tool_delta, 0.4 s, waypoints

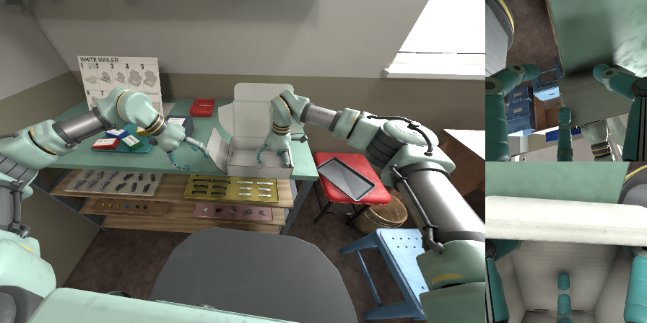R 128 474 455, -1 100 -1, -50 -1 -86, 91, tips 0 -53 147, 46 27 147, -48 23 147. L -165 403 413, 49 86 12, -29 3 96, 74, tips 0 45 146, 39 -23 146, -37 -24 147. Base. Head 7 46. Camera 491, 0 72 69, 100 0 0

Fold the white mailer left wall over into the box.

R502501513501500499499t500500500i499502501m504504501 L441495516510486473501t500500500i500500500m498505500 B500500500
